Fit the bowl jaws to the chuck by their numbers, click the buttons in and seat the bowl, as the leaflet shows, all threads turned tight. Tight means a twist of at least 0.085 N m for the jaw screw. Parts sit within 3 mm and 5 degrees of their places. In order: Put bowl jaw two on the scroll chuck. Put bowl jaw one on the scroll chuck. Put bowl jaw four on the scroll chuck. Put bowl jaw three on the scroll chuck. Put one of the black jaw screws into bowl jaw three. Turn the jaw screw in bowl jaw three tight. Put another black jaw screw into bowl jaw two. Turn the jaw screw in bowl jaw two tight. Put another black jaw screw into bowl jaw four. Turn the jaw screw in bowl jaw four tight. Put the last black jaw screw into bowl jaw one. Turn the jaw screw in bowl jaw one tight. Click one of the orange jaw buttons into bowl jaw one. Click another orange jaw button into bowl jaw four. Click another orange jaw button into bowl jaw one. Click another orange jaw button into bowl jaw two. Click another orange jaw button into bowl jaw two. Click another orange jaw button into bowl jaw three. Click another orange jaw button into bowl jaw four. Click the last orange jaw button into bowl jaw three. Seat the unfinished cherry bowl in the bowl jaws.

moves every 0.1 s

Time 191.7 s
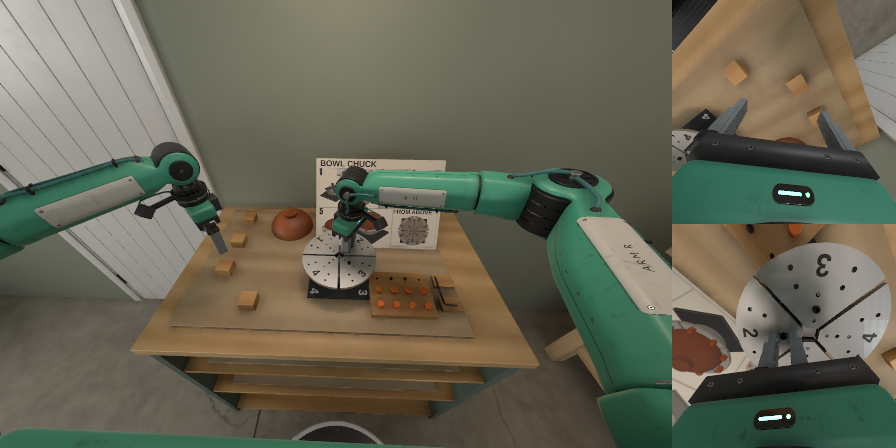C542 R507627361500600500445500416015e592557324 L418608353500600500431500572104e352560286

hold
hold
R501499499500504500500
R501499499500523500500e499496500
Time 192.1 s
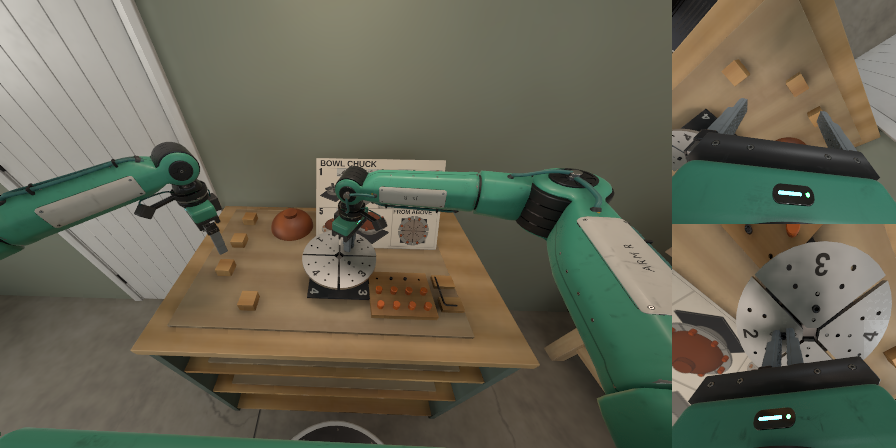C542 R508627361500600500440500420008e592557324 L418608353500600500431500572104e352560286

R501499499500544500500
R501499499500554500500
R501499498500556501500
R501499498500556501500
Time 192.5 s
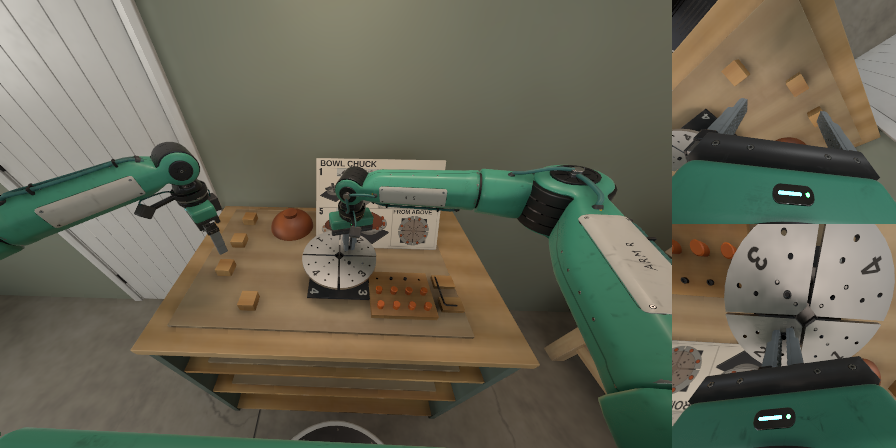C542 R508627361500600500401500487008e592555324 L418608353500600500431500572104e352560286

R501499498499555501500
R501499498499556501500e497498501
R501499498499555501500
R501499498500556500500
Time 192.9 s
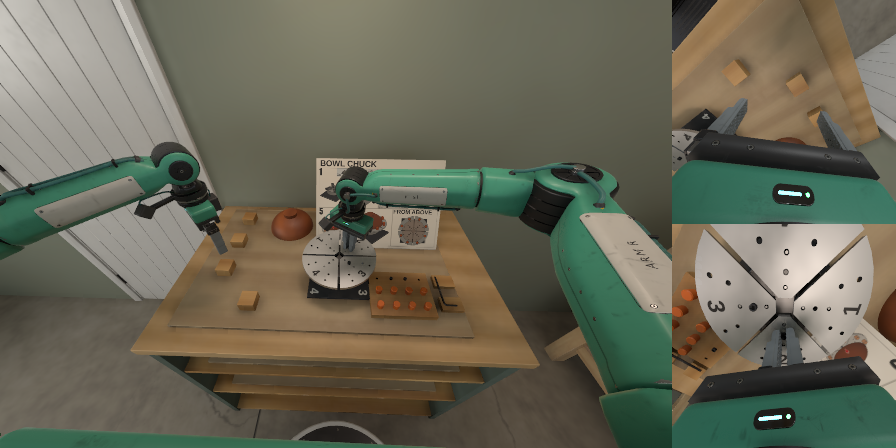C542 R508627361500600500423500564008e592554324 L418608353500600500431500572104e352560286

R501499498500556500500
R500499498499556501500
R500499499499555501500e496496501
R500499499499555501500
